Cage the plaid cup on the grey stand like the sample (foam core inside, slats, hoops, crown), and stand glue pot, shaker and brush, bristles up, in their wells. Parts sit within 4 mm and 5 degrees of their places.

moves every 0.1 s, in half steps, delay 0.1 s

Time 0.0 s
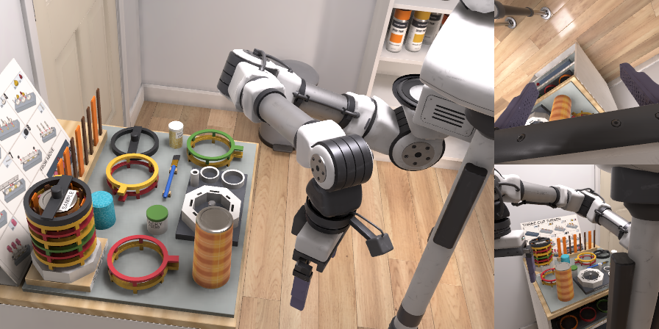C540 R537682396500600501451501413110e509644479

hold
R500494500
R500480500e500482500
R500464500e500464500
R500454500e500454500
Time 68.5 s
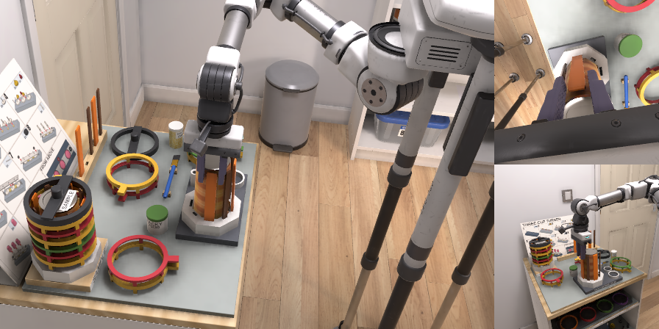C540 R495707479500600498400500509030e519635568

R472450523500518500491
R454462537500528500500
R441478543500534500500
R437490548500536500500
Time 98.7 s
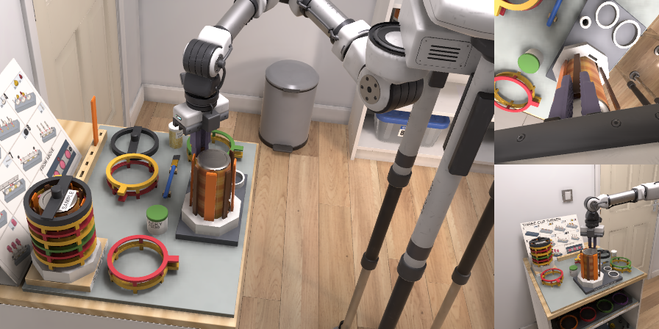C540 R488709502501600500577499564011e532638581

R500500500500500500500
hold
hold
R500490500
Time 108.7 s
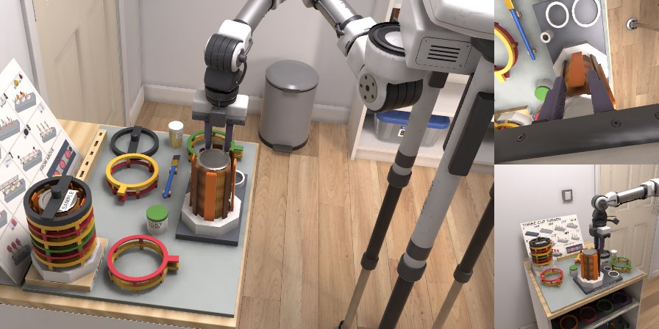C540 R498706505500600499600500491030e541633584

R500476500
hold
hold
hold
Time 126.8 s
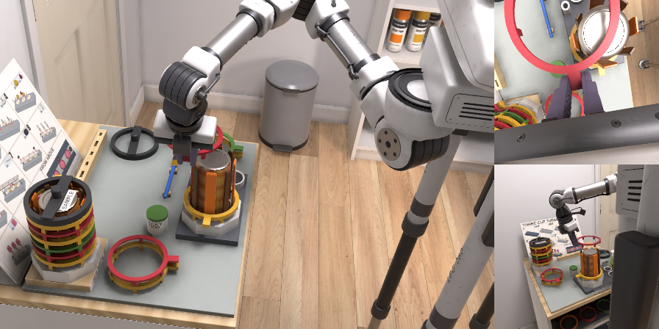C540 R485697479503595530599500489015e538624533

R538524478499498498500e492524506
R517522489e490528507
hold
hold
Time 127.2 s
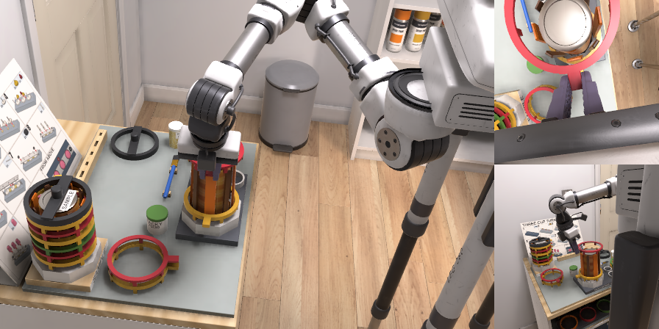C540 R494700474504596529600499491015e537626534

hold
R500510500501500502500
R500518500
R500524500
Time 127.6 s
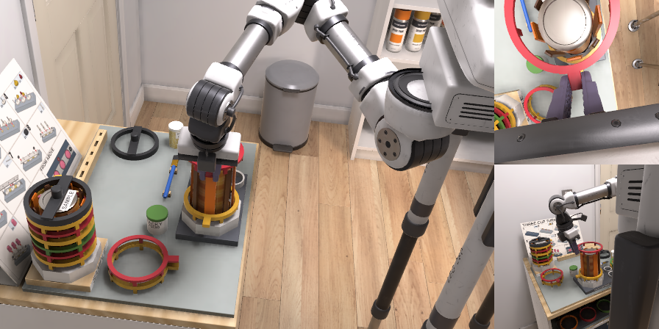C540 R494701474503595530600500491015e537627534

R498526501
R500528500
R500528500
R500542500
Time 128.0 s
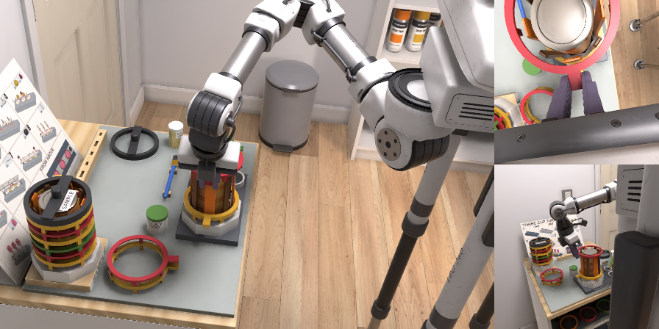C540 R494707474503595530600500491015e535629534

R500560500
R500574500
R500576500
R501564497
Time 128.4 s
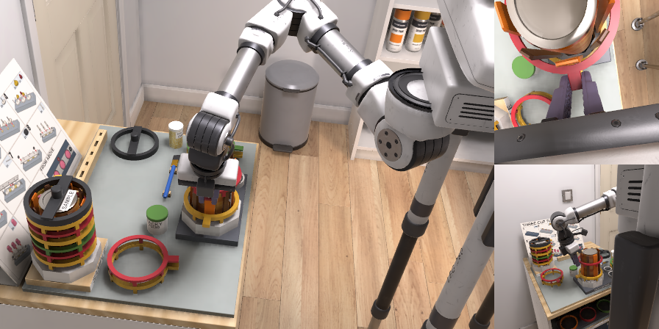C540 R494718474503595530600500491015e532635534

R502550499e486536498
R500534500
R500522500
R500510500
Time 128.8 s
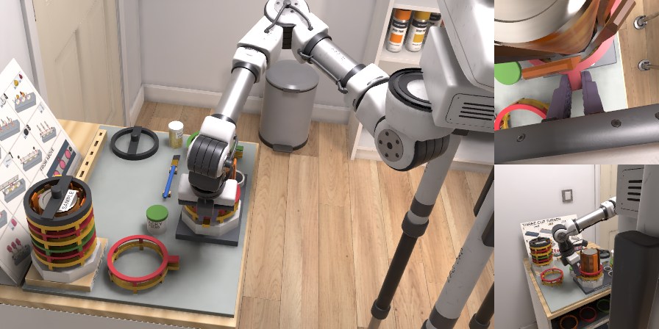C540 R495730474503595530600500491015e529642534

hold
hold
R500500500500500500500
hold
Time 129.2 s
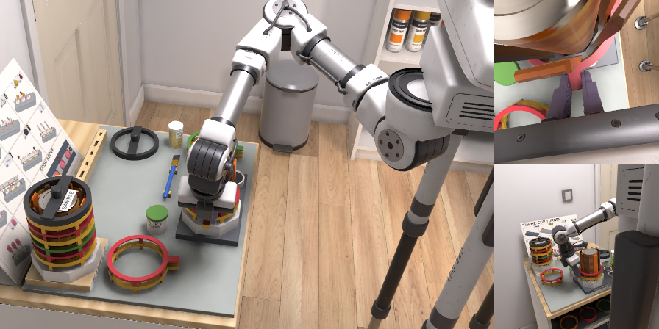C540 R495731474503595531600500491015e528642533

hold
hold
R500500500500500500511
hold
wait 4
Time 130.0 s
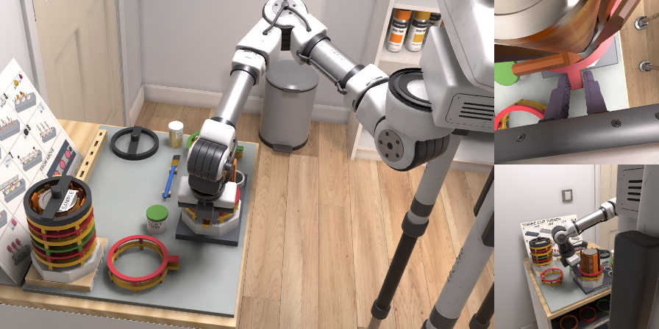C540 R495731474503595531600500491026e528642533

R500494496
R499476485498500501500
R497452477
R497426481
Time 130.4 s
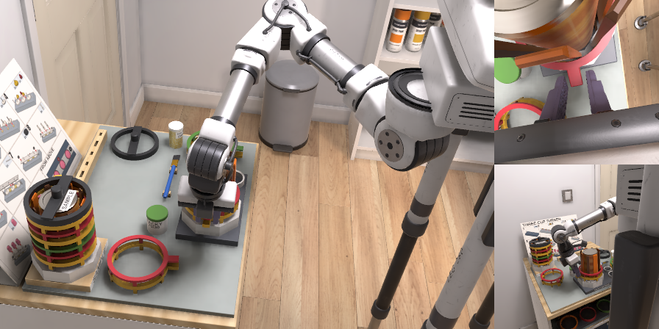C540 R495729473503595530600500491026e528641533

R501410493500498500500
R504402512500492500500
R507410530502484499500
R510436551502474499500
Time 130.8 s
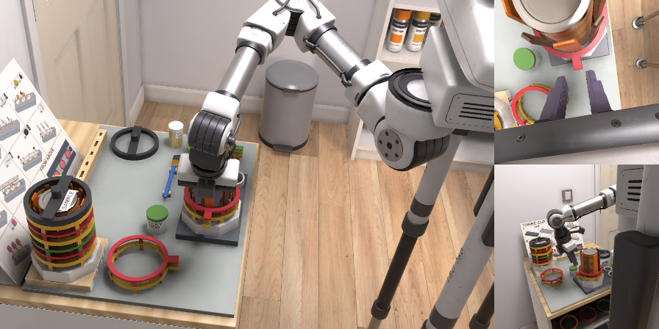C540 R494711471501595530600501494026e532632533

R513462565499466498503
R515482569499462498500
R515492569500462500500
R515498569500462500500e587520543
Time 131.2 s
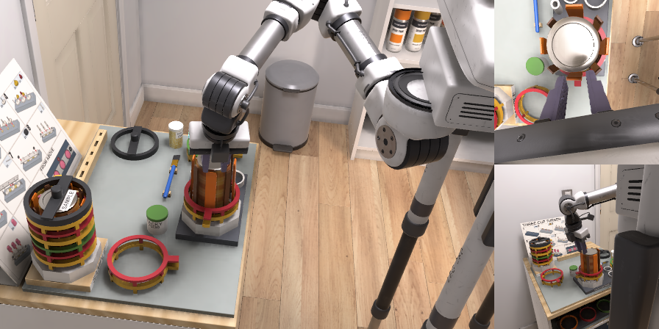C540 R497701483495596529599500516026e548628541

R513500570500462500500e590524540
R513504570500462500500e593524533
R514504567503462501500e595522528
R514502567503462501500
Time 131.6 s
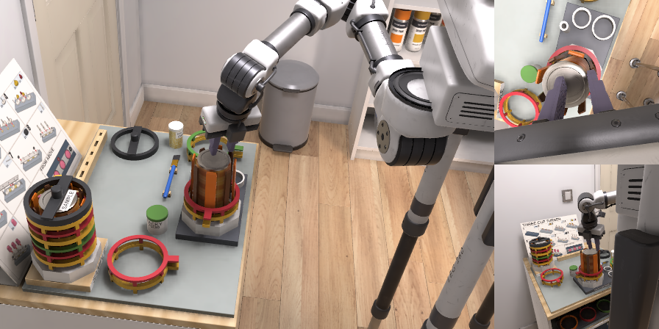C540 R500701498488596526590500543029e568632549

R514502567502462499500
R516504566500462500500
R516504566500460500500
R514502567500460500500
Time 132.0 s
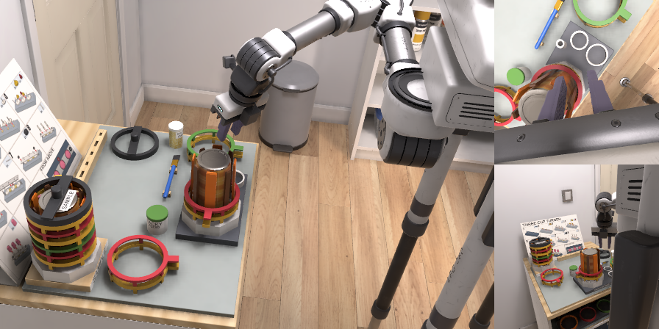C540 R503701512481596521575500567029e588638553

R514502567500462500500
R514504567502462499500
R516504566502462499500
R516506566500462500500
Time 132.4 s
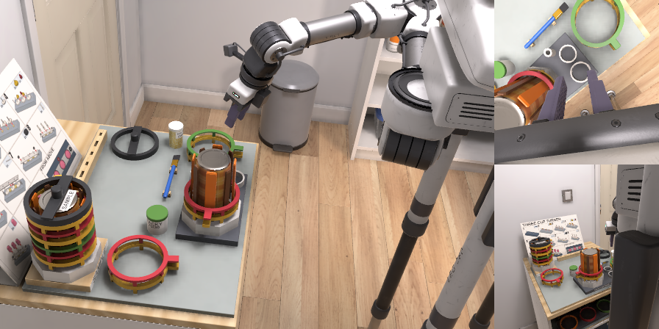C540 R506702525476596515556501583029e605644552

R517510568500462500500
R516516566501462502500
R516528562503464501500
R514552554502468499500
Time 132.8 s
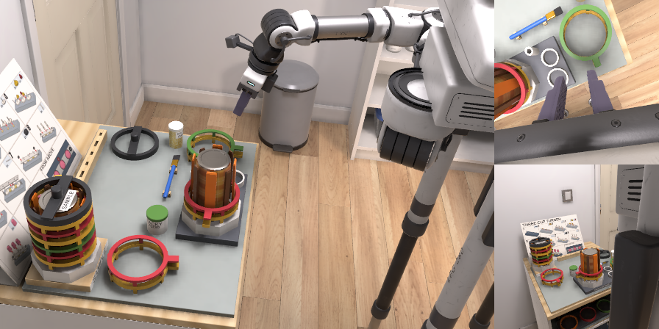C540 R510704541472596507527501596029e616651550

R509572540500476500500
R504584521500488500500
R501580506
R499566498
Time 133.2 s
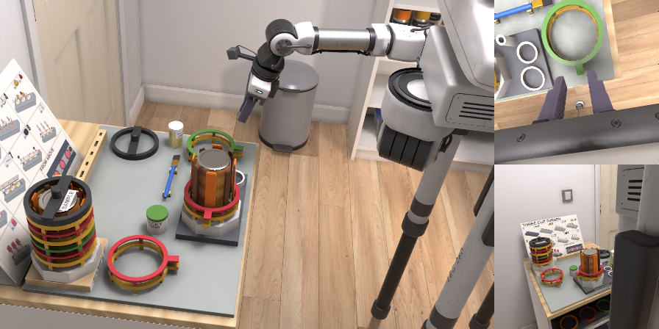C540 R512719549471596502510501600029e620660549

R501546497
R500522500
hold
R500500500
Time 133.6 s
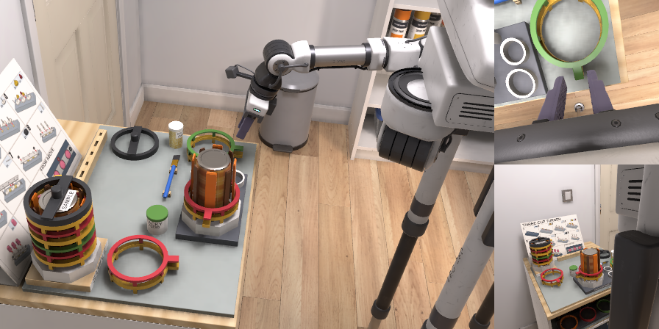C540 R512729549471596502510501600029e620665549

hold
R500504500
R502516499
R502528499
R500536500
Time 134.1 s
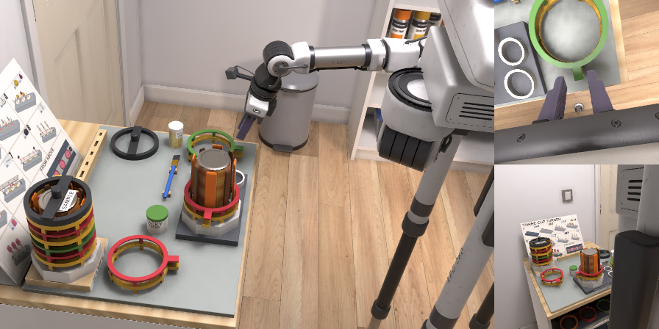C540 R512730549471596502510501600029e620666549

R500538500
R500540500
R502538499
R499534498
